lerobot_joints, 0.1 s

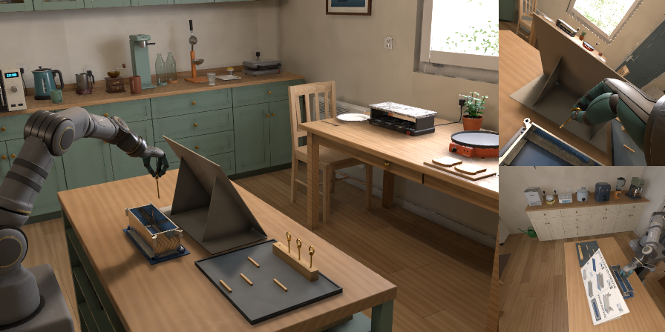R joints -20 33 29 80 -59 41 83, 536 358 201, 12 23 -97, 99 -4 11, 1, tips 12 30 104, 17 43 105, 3 45 105. Torso joints 577. Base. Camera 66 -1125 716, 45 84 -31, 87 -48 -4
{"j1.pos": -20.5, "j2.pos": 33.4, "j3.pos": 29.5, "j4.pos": 80.4, "j5.pos": -59.2, "j6.pos": 40.7, "j7.pos": 83.3, "grip.pos": 1, "thumb_x.pos": 12.5, "thumb_y.pos": 30.3, "thumb_z.pos": 104.3, "index_x.pos": 17.4, "index_y.pos": 42.8, "index_z.pos": 105.4, "middle_x.pos": 3.5, "middle_y.pos": 44.6, "middle_z.pos": 104.9, "t1.pos": 577.1, "forward.pos": 0.0, "left.pos": 0.0, "turn_left.pos": 0.0}

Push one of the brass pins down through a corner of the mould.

{"j1.pos": -29.7, "j2.pos": 43.8, "j3.pos": 28.7, "j4.pos": 65.5, "j5.pos": -60.6, "j6.pos": 47.3, "j7.pos": 83.8, "grip.pos": 0, "thumb_x.pos": 13.5, "thumb_y.pos": 35.7, "thumb_z.pos": 102.8, "index_x.pos": 17.0, "index_y.pos": 38.5, "index_z.pos": 103.8, "middle_x.pos": 3.6, "middle_y.pos": 43.6, "middle_z.pos": 104.4, "t1.pos": 577.1, "forward.pos": 0.2, "left.pos": 0.2, "turn_left.pos": 0.0}
